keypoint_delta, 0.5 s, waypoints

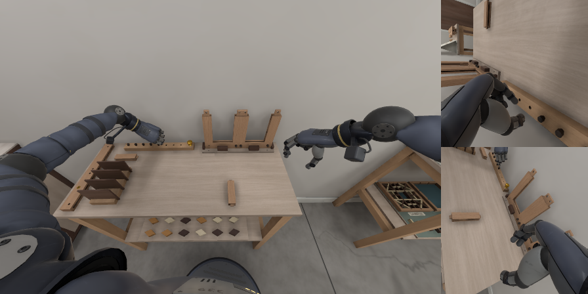R 257 386 305, 0 100 0, -71 0 70, 56, tips 15 11 125, 23 82 126, 6 82 125, -10 40 66, -22 39 59. L -315 531 538, 5 83 55, -88 -23 42, 10, tips 15 -29 124, 15 -65 125, 6 -44 74, -10 -40 66, -21 -39 60. Base. Head 12 47. Camera 618, 0 73 68, 100 0 0

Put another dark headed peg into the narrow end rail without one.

R500500500504500497498500503t500500500i500500500m500500500r500500500l500500499 L465503533510515480524502488t500500500i500500500m500500500r500500500l500500500 E501500
